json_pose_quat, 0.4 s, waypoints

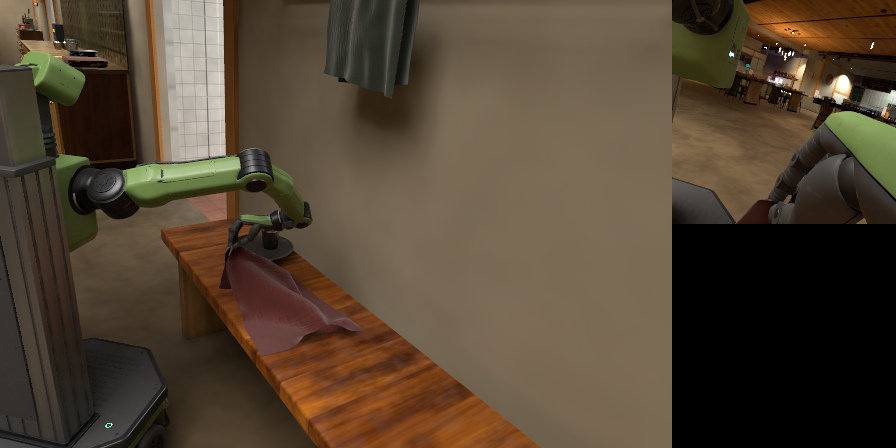R 326 -371 180, -33 49 -80, 9 86 49, 0, tips 15 43 123, 20 56 126, 3 52 124, -13 48 122. Camera -913 -887 796, 92 15 -37, 19 -98 7
{"arm": {"position": [0.326, -0.371, 0.180], "rotation": [0.174, 0.001, -0.950, -0.260], "gripper": 0.000, "thumb": [0.015, 0.043, 0.123], "index": [0.020, 0.056, 0.126], "middle": [0.003, 0.052, 0.124], "ring": [-0.013, 0.048, 0.122]}}

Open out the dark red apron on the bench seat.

{"arm": {"position": [0.302, -0.306, 0.122], "rotation": [0.173, 0.003, -0.955, -0.240], "thumb": [0.018, 0.063, 0.114], "index": [0.020, 0.039, 0.119], "middle": [0.004, 0.046, 0.121]}}
